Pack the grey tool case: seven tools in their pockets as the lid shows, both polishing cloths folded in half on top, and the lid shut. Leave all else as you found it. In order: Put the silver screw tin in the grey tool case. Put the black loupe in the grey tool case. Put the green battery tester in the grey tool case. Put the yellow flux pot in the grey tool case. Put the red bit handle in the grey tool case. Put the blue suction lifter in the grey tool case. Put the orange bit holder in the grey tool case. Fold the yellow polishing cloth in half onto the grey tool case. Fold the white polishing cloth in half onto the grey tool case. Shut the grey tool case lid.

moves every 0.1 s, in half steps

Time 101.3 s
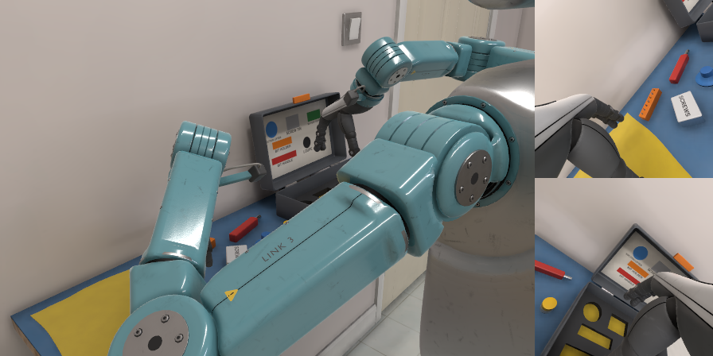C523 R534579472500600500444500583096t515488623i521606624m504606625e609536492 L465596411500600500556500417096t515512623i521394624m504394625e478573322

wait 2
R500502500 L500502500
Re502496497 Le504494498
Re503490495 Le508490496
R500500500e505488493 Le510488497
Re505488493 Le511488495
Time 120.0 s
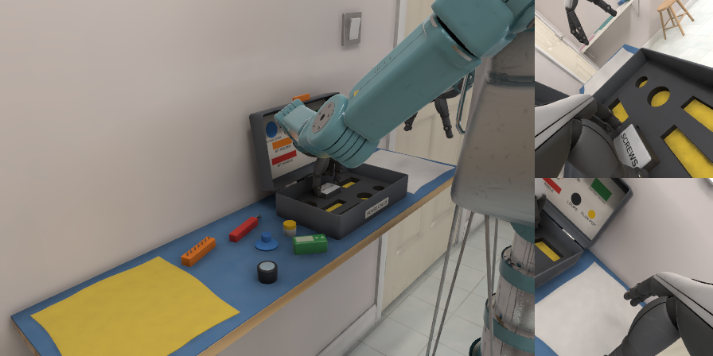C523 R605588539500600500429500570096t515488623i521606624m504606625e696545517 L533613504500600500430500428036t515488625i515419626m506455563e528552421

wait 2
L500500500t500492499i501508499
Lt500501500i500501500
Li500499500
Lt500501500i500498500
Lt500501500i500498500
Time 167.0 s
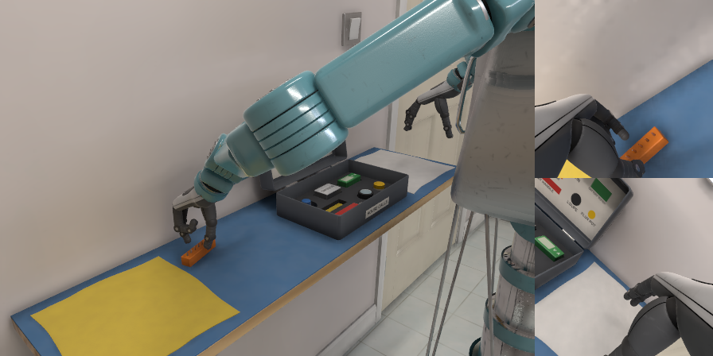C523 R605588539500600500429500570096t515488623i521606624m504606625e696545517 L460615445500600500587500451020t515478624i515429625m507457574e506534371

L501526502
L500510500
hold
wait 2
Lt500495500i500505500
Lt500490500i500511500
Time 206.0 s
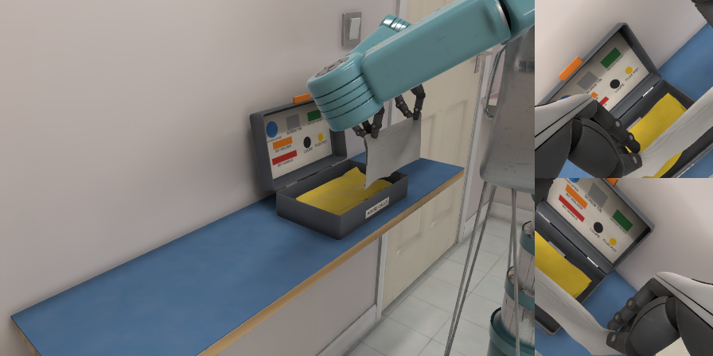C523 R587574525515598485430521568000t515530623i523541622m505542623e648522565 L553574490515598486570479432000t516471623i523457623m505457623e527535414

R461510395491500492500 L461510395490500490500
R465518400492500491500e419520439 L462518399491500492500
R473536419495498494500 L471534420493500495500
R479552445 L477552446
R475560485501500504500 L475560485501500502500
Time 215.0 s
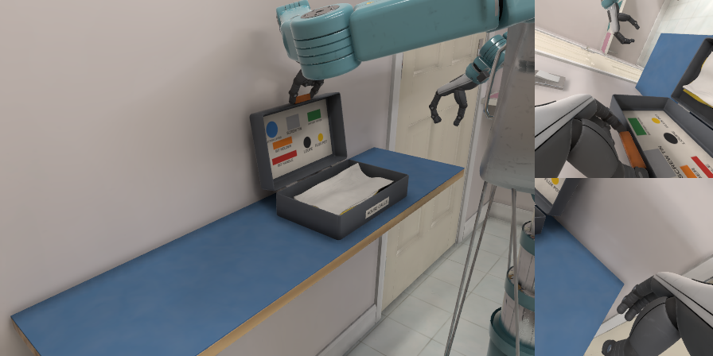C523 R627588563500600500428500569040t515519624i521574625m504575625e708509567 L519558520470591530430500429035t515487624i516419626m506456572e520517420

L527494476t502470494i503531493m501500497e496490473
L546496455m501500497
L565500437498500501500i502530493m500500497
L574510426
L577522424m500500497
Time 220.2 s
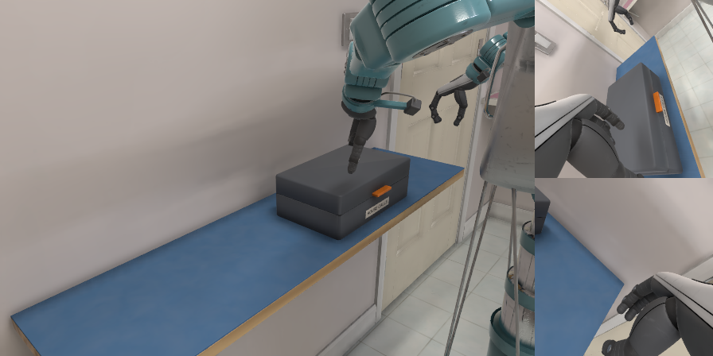C523 R627588563500600500428500569040t515519624i521574625m504575625e708509567 L540576455483598505475500403052t515499625i515407625m506456574e536503363

done
